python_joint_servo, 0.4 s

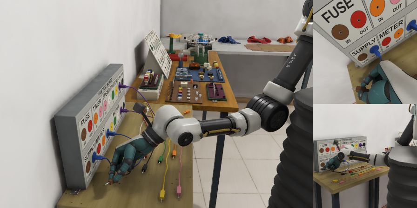R joints 21 3 76 -3 -47 96, 635 -248 56, 65 54 -53, 39 -84 -38, 2, tips 15 33 125, 16 56 126, 7 44 66, -10 42 60, -21 41 54. Torso joints 396. Base. Camera 752 303 532, -37 -83 -42, -91 41 0
arm.servo_j([0.359, 0.044, 1.327, -0.052, -0.818, 1.669])
arm.gripper.move(0.002)
arm.move_thumb(0.015, 0.033, 0.125)
arm.move_index(0.016, 0.056, 0.126)
arm.move_middle(0.007, 0.044, 0.066)
arm.move_ring(-0.010, 0.042, 0.060)
arm.move_little(-0.021, 0.041, 0.054)
torso.move(0.396)
base.move(0.000, 0.000, 0.000)

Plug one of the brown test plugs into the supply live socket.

arm.servo_j([0.356, -0.003, 1.362, -0.199, -0.958, 2.055])
arm.gripper.move(0.000)
arm.move_thumb(0.015, 0.041, 0.123)
arm.move_index(0.017, 0.048, 0.124)
arm.move_middle(0.007, 0.045, 0.066)
arm.move_ring(-0.011, 0.042, 0.060)
